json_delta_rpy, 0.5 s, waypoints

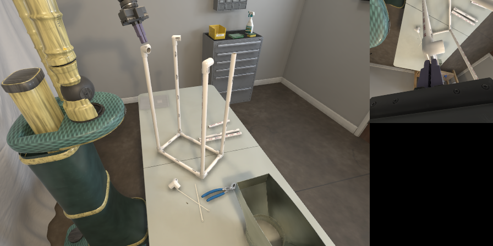R 336 149 694, 25 -30 -92, 77 63 1, 2. Camera 318 -742 919, 16 77 -61, 97 -22 -3

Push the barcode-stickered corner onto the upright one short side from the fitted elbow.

{"arm": {"position": {"x": -0.6, "y": 0.8, "z": -15.7}, "grip": 0.00}}
